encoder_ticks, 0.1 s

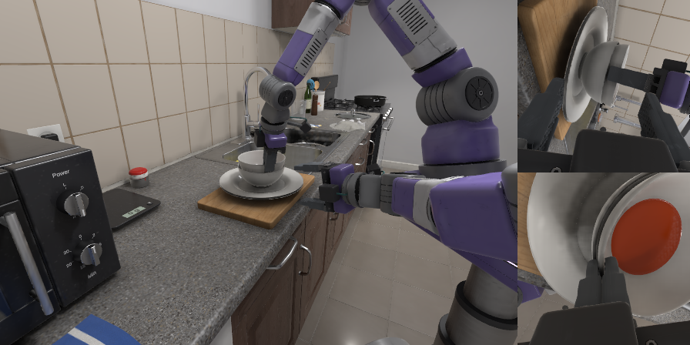R joints 3 26 -25 116 -47 32 15, 380 -411 1036, 0 -30 -95, 0 -95 30, 5. L joints 12 86 43 127 -16 -51 16, 347 -241 1045, 41 -88 -24, 10 -22 97, 75. Torso joints 355. Camera 609 294 1310, -25 -89 -37, -96 28 -1
2085,2348,1765,3367,1508,2415,2220,5,2184,3027,2541,3492,1860,1471,2232,75,355

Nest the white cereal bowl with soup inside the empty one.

2082,2349,1763,3368,1505,2415,2223,24,2184,3027,2541,3492,1860,1471,2232,75,355
